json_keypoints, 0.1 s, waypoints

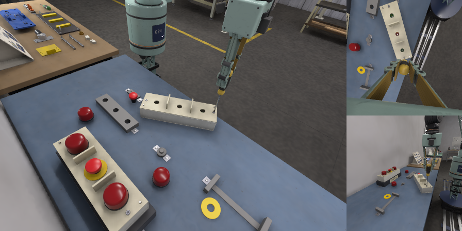R 888 -393 233, 1 0 -100, -16 99 -1, 30. Base. Camera 1085 -895 569, -43 53 -74, 72 69 8
{"arm": {"points": [887.6, -392.2, 353.3, 892.2, -417.8, 233.5, 884.3, -367.9, 233.2]}, "base": [0.0, 0.0, 0.000]}

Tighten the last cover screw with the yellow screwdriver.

{"arm": {"points": [888.5, -390.2, 350.3, 881.2, -409.7, 230.4, 895.2, -371.7, 230.2]}, "base": [0.2, -0.7, 0.001]}
